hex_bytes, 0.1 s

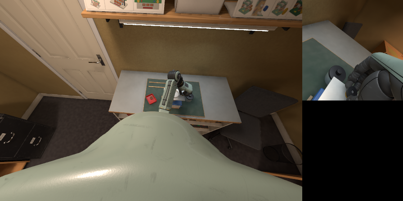R 277 741 471, 1 100 1, 100 0 -9, 14, tips 14 41 148, 32 71 149, 9 77 149, -13 52 68. Camera 915, 0 88 47, 100 0 0

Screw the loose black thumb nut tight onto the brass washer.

7FF8027F48087E9899FF681580E8017F57ED7F17FF7F17F8800800800
